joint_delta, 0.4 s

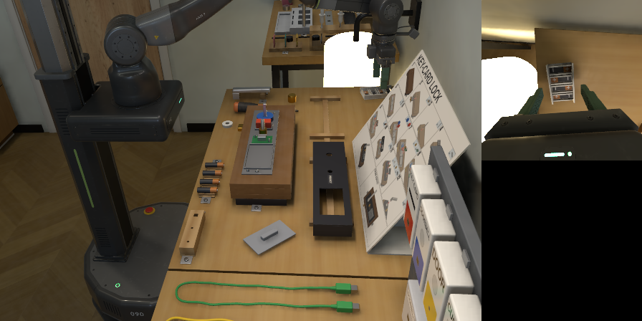R joints -17 78 24 0 78 9, 800 159 54, 0 0 -100, 14 -99 0, 75. Torso joints 486. Camera 584 -1263 721, -14 81 -56, 99 12 -8

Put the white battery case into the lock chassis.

R499511506500483501500
